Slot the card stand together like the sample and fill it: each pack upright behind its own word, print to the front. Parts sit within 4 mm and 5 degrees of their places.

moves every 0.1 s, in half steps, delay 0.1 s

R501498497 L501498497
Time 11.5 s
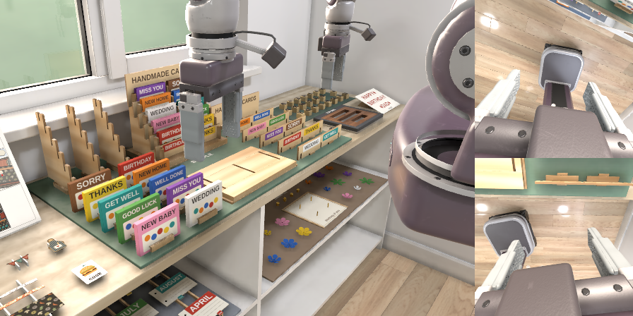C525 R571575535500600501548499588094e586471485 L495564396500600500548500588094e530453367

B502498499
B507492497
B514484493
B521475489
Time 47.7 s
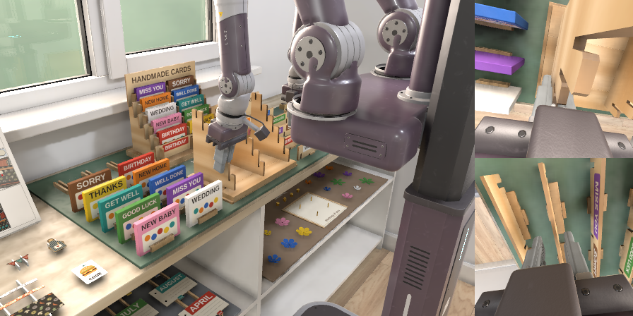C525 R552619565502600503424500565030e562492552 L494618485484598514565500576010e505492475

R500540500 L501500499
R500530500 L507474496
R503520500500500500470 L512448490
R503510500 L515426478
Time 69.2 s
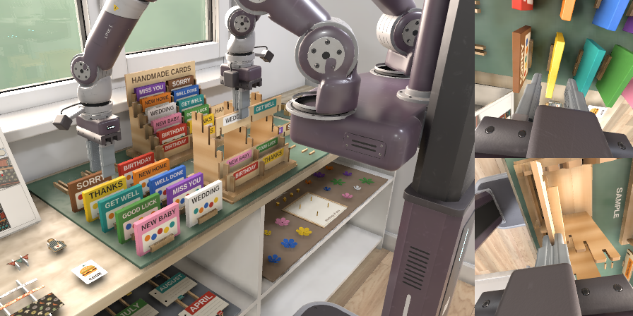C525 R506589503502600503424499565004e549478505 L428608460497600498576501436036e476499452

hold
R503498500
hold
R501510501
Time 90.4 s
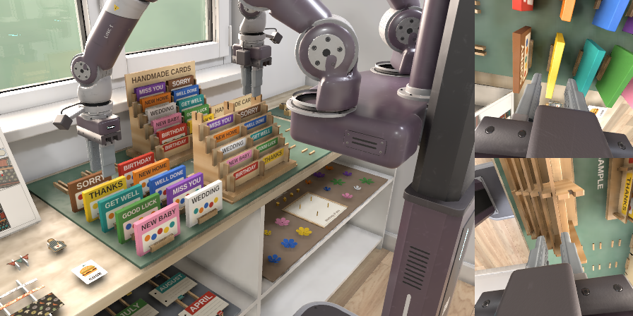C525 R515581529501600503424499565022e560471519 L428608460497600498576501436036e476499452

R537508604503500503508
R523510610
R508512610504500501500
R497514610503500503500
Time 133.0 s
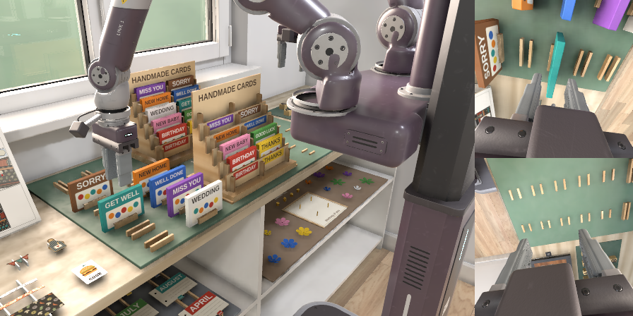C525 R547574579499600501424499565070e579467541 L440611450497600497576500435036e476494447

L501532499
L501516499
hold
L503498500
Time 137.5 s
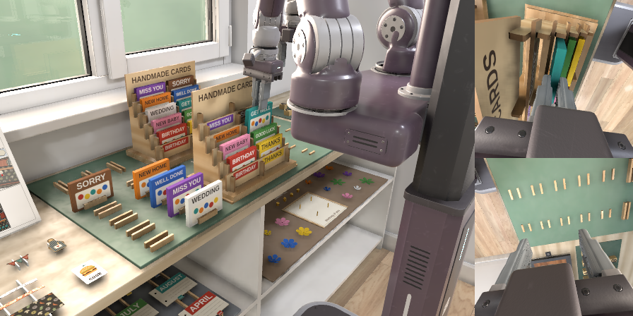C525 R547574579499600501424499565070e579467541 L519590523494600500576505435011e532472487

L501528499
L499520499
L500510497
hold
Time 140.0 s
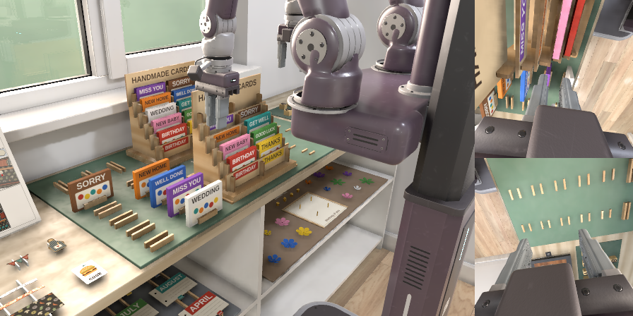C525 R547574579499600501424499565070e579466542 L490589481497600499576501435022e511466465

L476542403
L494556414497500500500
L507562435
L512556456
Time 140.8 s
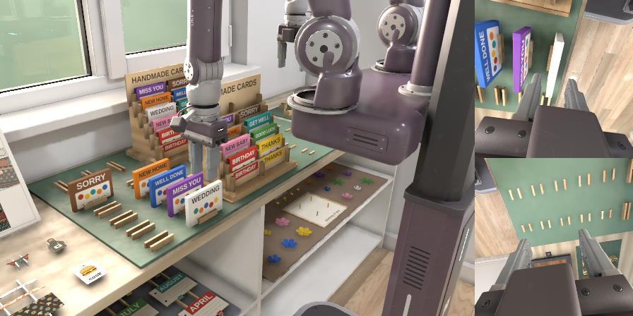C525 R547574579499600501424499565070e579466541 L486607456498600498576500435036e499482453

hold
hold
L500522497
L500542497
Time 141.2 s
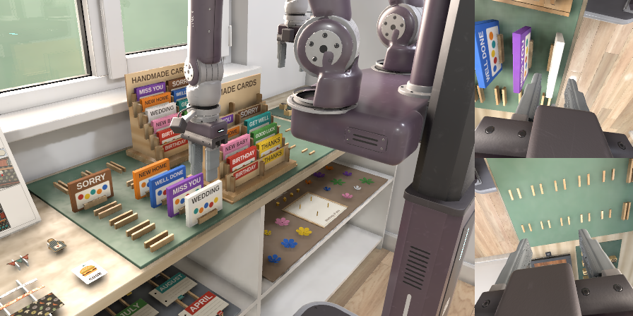C525 R547574579499600501424499565070e579466541 L485607456497600497576500435036e499482453

L500544497
L501530499
L501514499
hold
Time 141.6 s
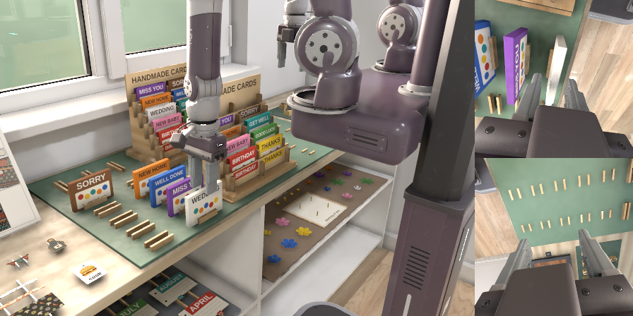C525 R547574579499600501424499565070e579466542 L485616456498600497576500435036e499490453

hold
L501500499500500500464
hold
hold
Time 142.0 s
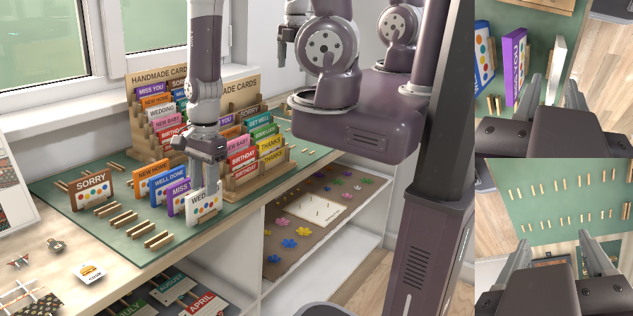C525 R547574579499600501424499565070e579466541 L485616455497600497576500435024e499491453

L503498500
L503494500
L504478498
L504458496
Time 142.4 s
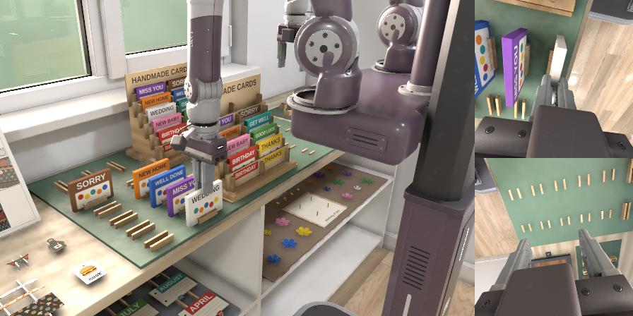C525 R547574579499600501424499565070e579466541 L485616456498600497576500435011e499490453

L504436496
L503420497
L497408506500500500500
L493406513e531418499
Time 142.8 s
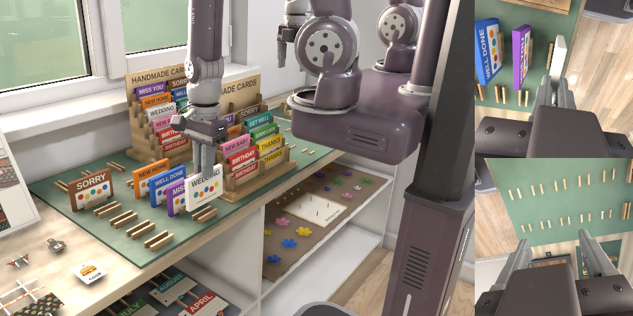C525 R547574579499600501424499565070e579466541 L485604455497600497576501435011e500478452

Re503504497 L485414533501500501500e561440497
L480420556
L488432574504500501500
L499442588506500503500
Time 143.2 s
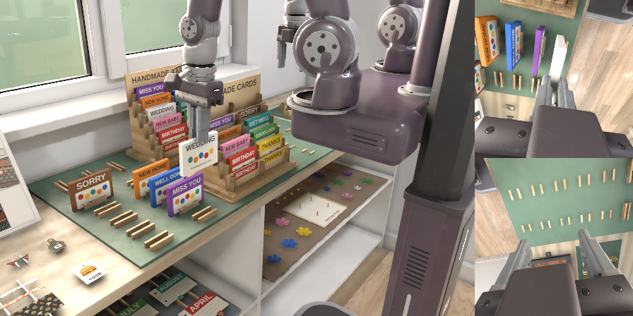C525 R547574579499600501424499565070e579467541 L482585462496600498576502435011e510464452

L521460591
L541472591
L556484589503500500500
L564492583
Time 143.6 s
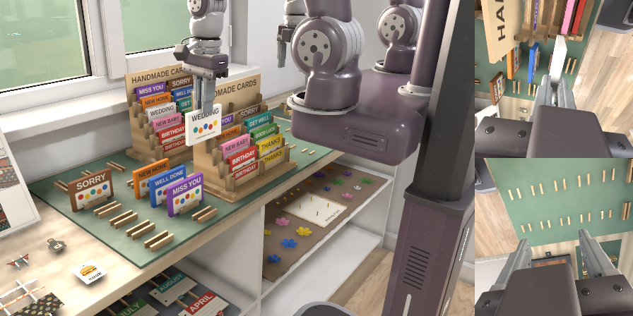C525 R547574579499600501424499565070e579467541 L486576480494600499576504435011e519461457

L563500573
L554504562
L536510543
L519514524
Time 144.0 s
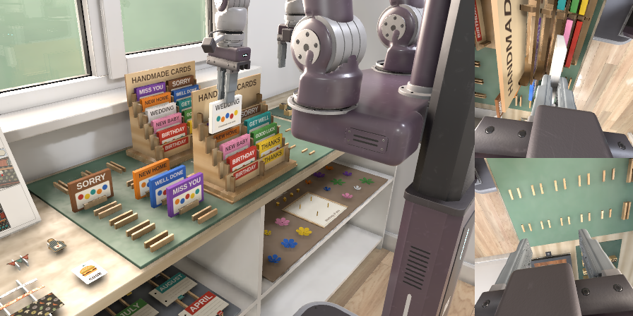C525 R547574579499600501424499565070e579467541 L498576496494600500576505435011e525461464

L506510508
L501504501
hold
hold
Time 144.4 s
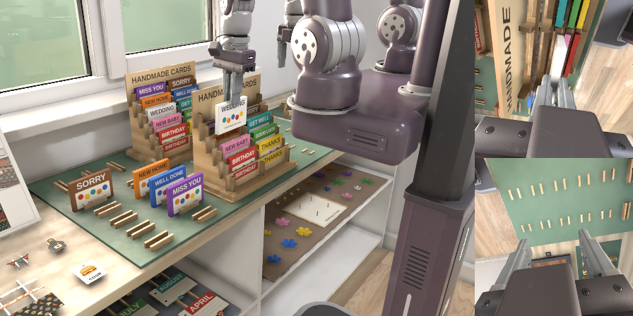C525 R547574579499600501424499565070e579467541 L500578499495600501576505435011e525462467

L500518500501500501500
L497540500
L496552502
L497556500
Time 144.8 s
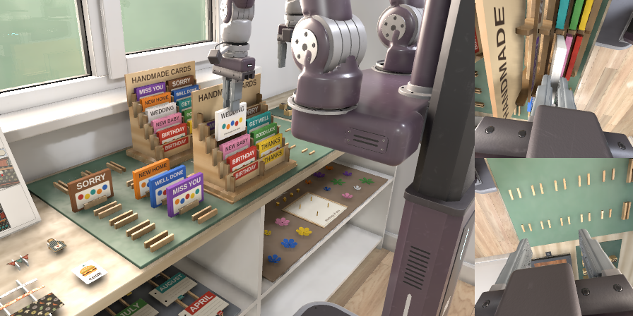C525 R547574579499600501424499565070e579467541 L500584500494600501576505435011e523465470

L499548499
L501538499
L501528499
L501520499
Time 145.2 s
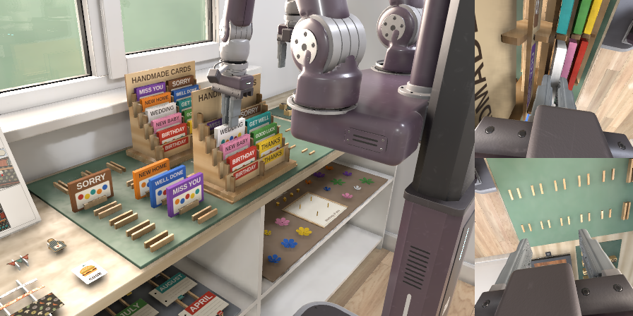C525 R547574579499600501424499565070e579467541 L499594500494600501576505435011e518471478

L500510497
hold
L501500499
hold
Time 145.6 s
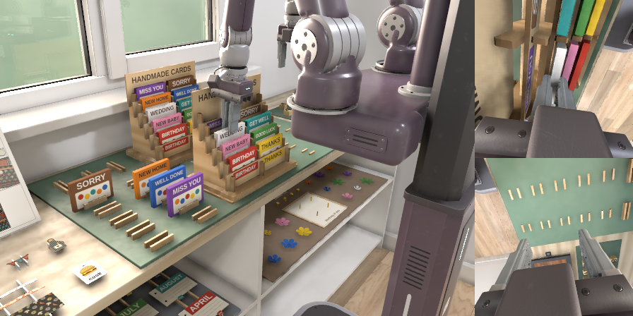C525 R547574579499600501424499565070e579467541 L499596500494600501576505435011e516473479

L501498499
L501498499501500501510
L501498499500500500509
L501498499500500500500
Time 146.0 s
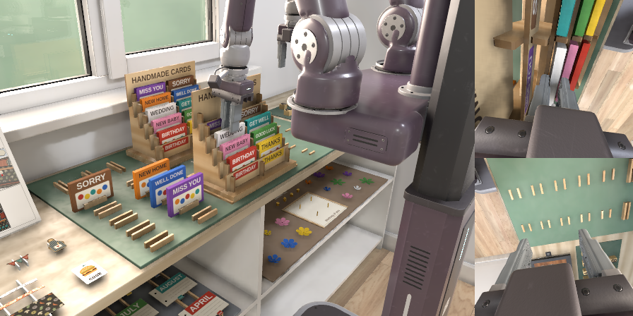C525 R547574579499600501424499565070e579467541 L499596500494600501576506435021e516473479

hold
L501496496
L504478496
L507460490
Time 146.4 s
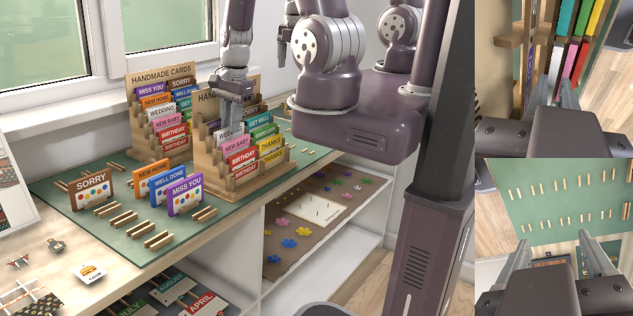C525 R547574579499600501424499565070e579467541 L499596500494600501576506435020e517473479

L507458479
L498464468
L475478448499500499500
L452492432497500497500
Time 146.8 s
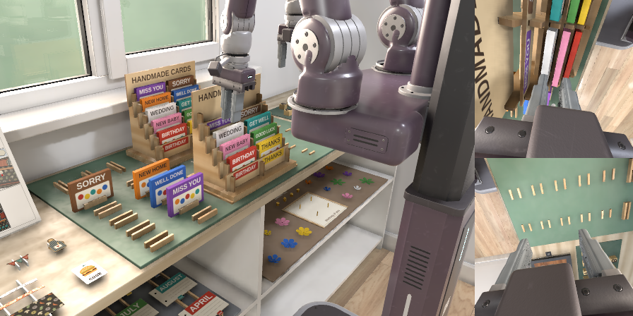C525 R548574579499600501424499565070e579467541 L499587495494600502576506435020e520467472

L436500422496500496500
L429504421494500497516
L420514430496500499500
L415528447496500499500
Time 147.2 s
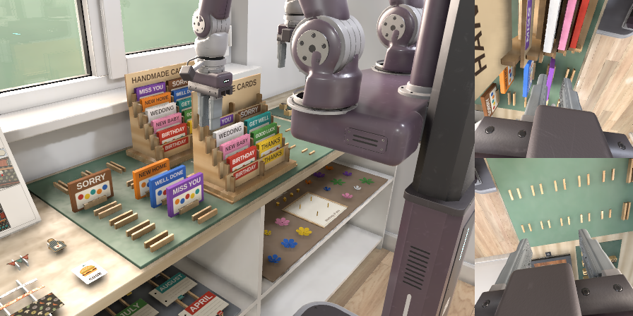C525 R547574579499600501424499565070e579467541 L485588479497600499576502435035e512467464

L413544473
L415556494
L428562506
L448560508
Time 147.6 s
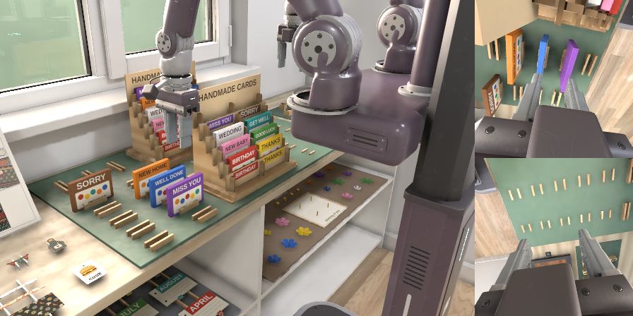C525 R547574579499600501424499565070e579467541 L468598475498600498576500435036e497476463

L470548505
L487534502
hold
L503504500
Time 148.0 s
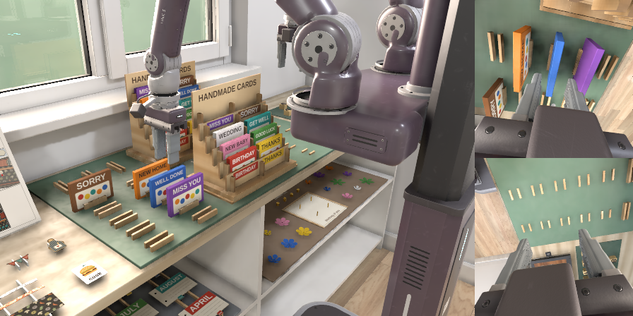C525 R547574579499600501424499565070e579467541 L462607476497600497576500435036e488486465

L503500500
hold
L501502499
L501514499
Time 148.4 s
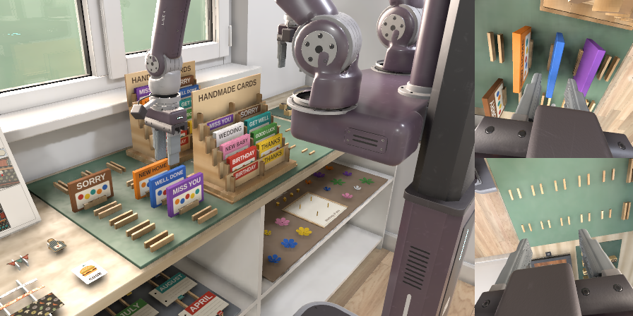C525 R547574579499600501424499565070e579467541 L462608476497600497576501435036e488486465

L500528497
L499532499
L500530500
L501522499
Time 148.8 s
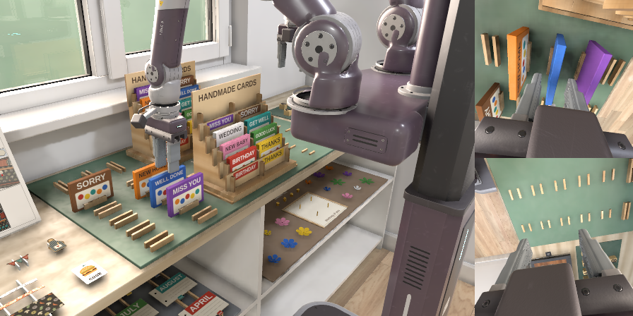C525 R547574579499600501424499565070e579467541 L462614476497600497576500435036e485491467

L501516499
L501508499
hold
hold
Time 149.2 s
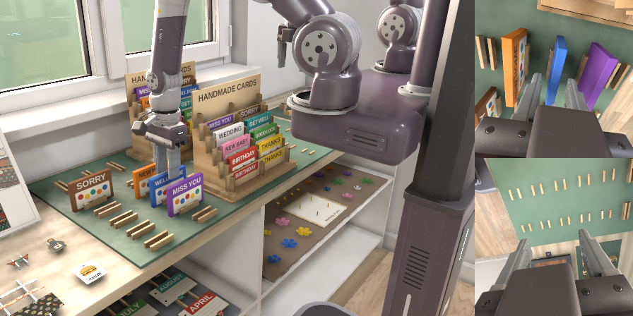C525 R547574579499600501424499565070e579467541 L462617476497600497576501435036e484493467

L501498499500500500464
hold
hold
hold
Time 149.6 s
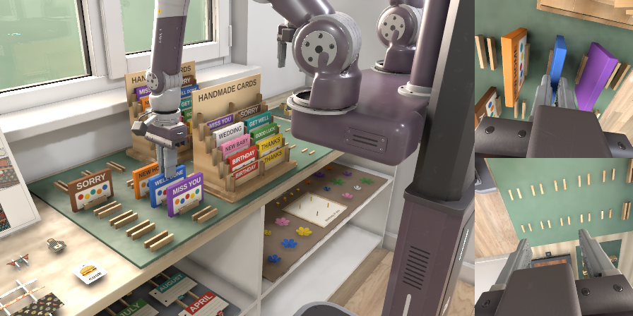C525 R547574579499600501424499565070e579467541 L462617476497600497576501435011e484493467

L503494500
L503478500
L500456500
L500432500
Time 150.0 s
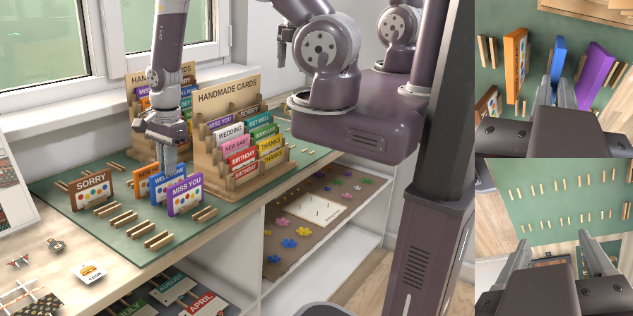C525 R547574579499600501424499565070e579467541 L462614476497600497576501435011e485492467

L504414498
L507400498
L513394498
L527394498
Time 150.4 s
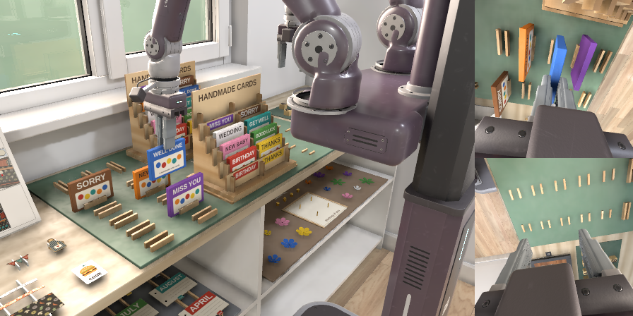C525 R547574579499600501424499565070e579467541 L462595476496600498576501435011e493479463

L538398498
L547404500
L551414507
L557440530
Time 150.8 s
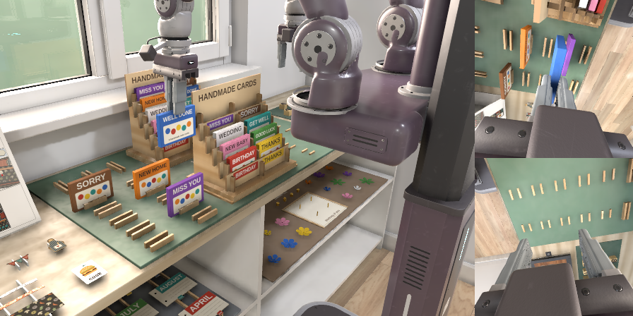C525 R547574579499600501424499565070e579467541 L470575476496600498576501435011e509465457

L562468554
L567488572
L570496580
L573498583
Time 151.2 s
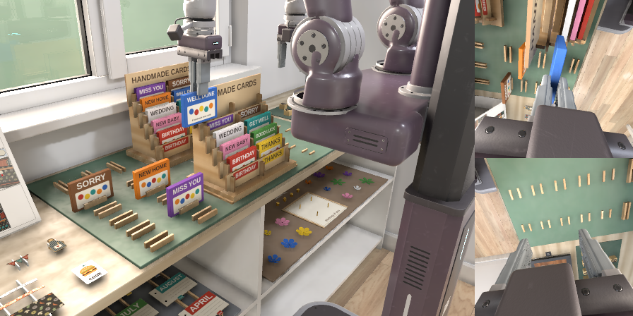C525 R547574579499600501424499565070e579467541 L485569490496600497576501435011e522460459

L574498582
L574500582
L573500583
L571500584
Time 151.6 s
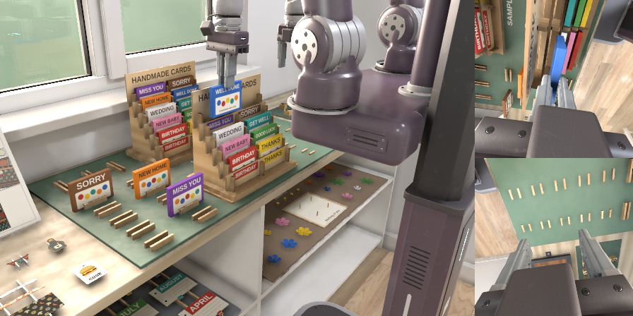C525 R547574579499600501424499565070e579467541 L499568505497600497576501435011e526461465

L569500582
L563502573
L554504562
L532510544
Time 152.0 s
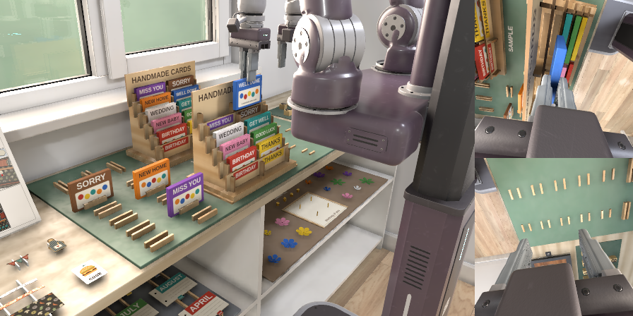C525 R547574579499600501424499565070e579467541 L512569521497600497576500435011e531464474

L512516525
L502512510
hold
hold
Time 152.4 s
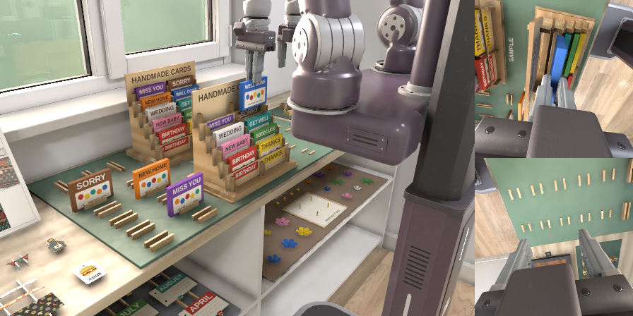C525 R547574579499600501424499565070e579467541 L515571527497600498576500435011e531466479

hold
hold
L497518500
L496538502
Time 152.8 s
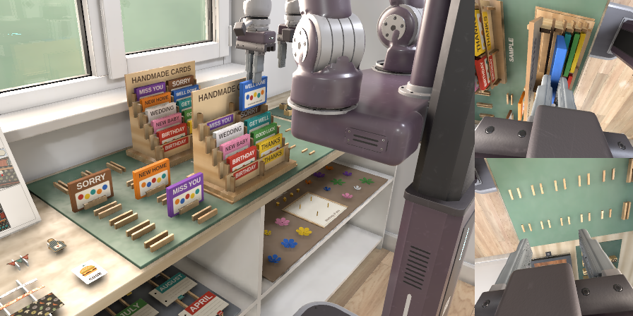C525 R547574579499600501424499565070e579467541 L515572527497600498576501435011e531466479

L496552502
L499554501
L501548499
L501538496
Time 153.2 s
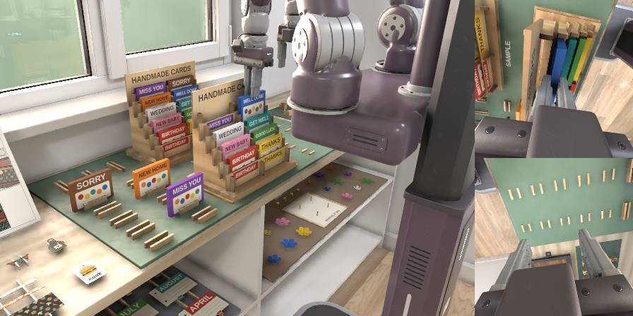C525 R547574579499600501424499565070e579467541 L514583527498600497576500435011e529471486

L501530496
L500522497
L501510499
hold
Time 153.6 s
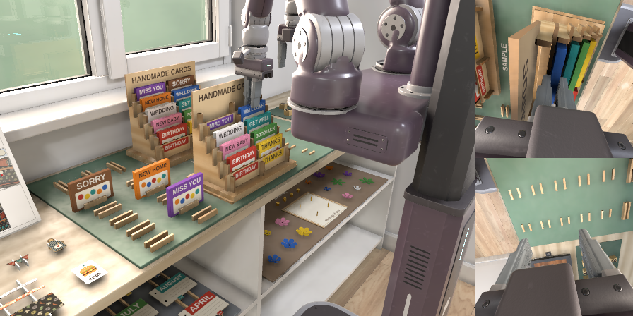C525 R547574579499600501424499565070e579467541 L514589527497600497576500435011e528475489

hold
L500498497
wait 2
L500498497500500500510
L500498497500500500509
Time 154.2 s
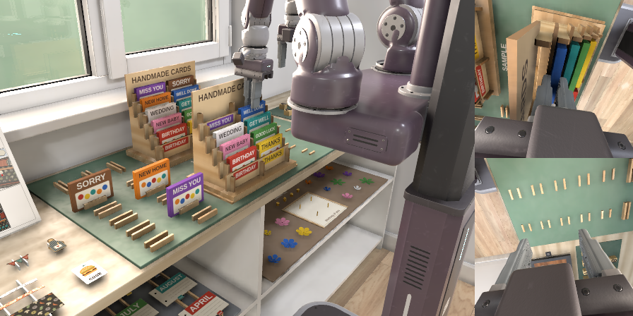C525 R547574579499600501424499565070e579467541 L514589527497600498576500435011e528475489

hold
hold
L503488497
L507468493
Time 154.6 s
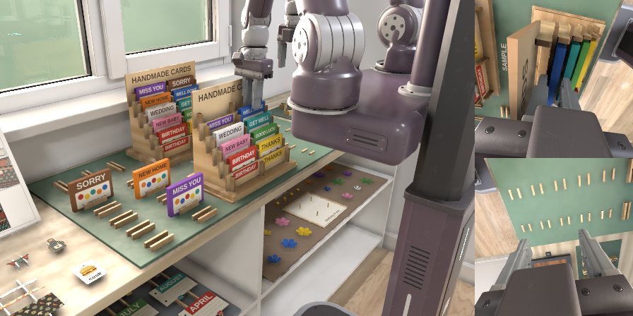C525 R547574579499600501424499565070e579467541 L514589527497600497576500435020e528475489

L508456486
L504458476
L488470458
L462486439
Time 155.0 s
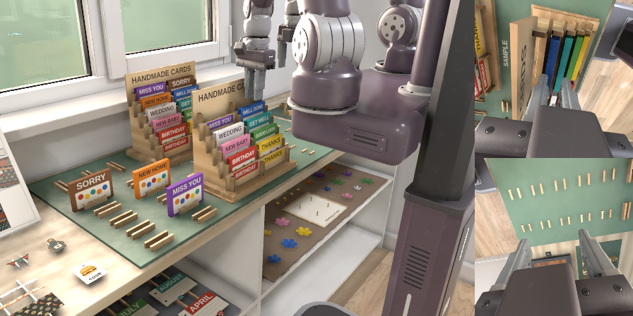C525 R547574579499600501424499565070e579467541 L515582525497600498576501435020e530470484

L441496425
L433498420
Re500502500 L431498415e464484463
L431500415
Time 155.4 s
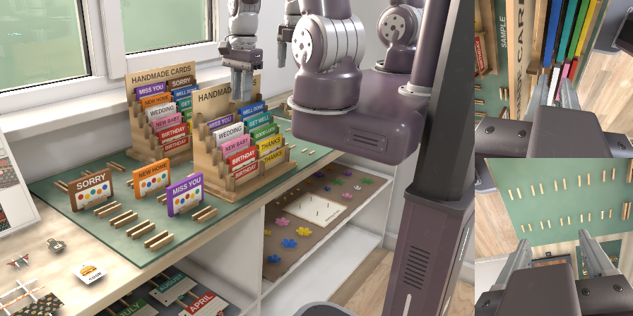C525 R547574579499600501424499565070e579467541 L505580511498600498576500435020e525466475

L431500415
L431500415
L430498414
L430498414
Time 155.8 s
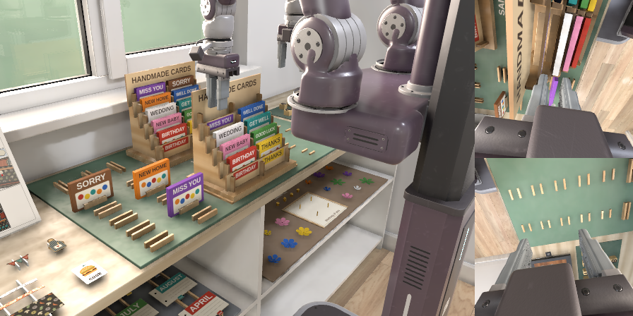C525 R547574579499600501424499565070e579467541 L490580493498600498576500435020e517464467

L430506428499500501516
L429520452
L427536481
L424552508
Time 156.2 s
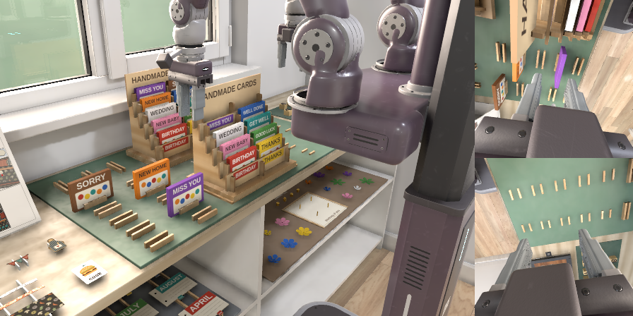C525 R547574579499600501424499565070e579467541 L475582479498600498576500435036e508466460

L423562523
L423568529
L430568527
L444564521
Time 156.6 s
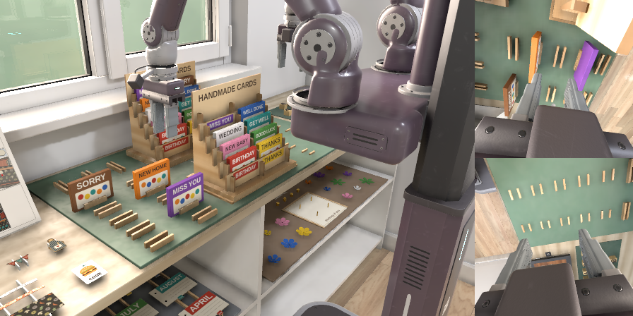C525 R547574579499600501424499565070e579467541 L459594483498600497576499435036e494479466

L464554515
L482540508
L494524503
hold
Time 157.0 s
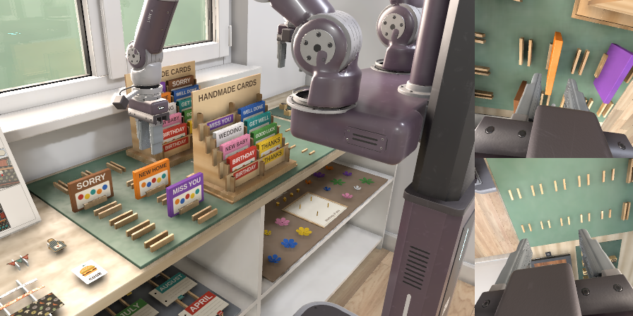C525 R547574579499600501424499565070e579467541 L450606486498600497576500435036e485490469

L501502499
hold
hold
L500514500
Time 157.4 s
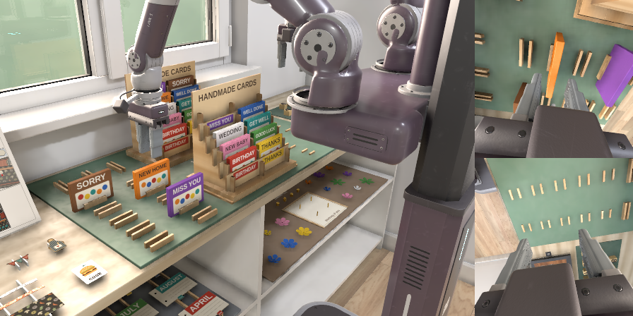C525 R547574579499600501424499565070e579467541 L450608486497600498576500435036e485491470

L500530500
L501534499
L501528499
L501522499
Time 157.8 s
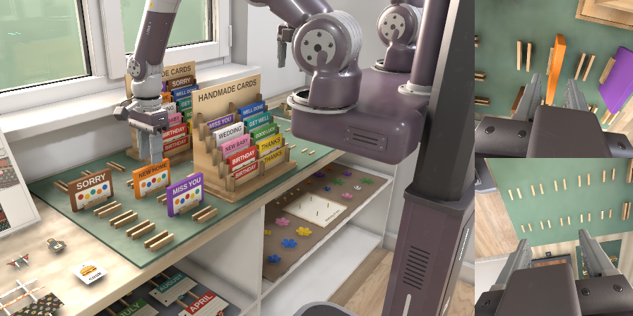C525 R547574579499600501424499565070e579467541 L450613486498600497576500435036e482496471

L501516499
L501508499
hold
hold
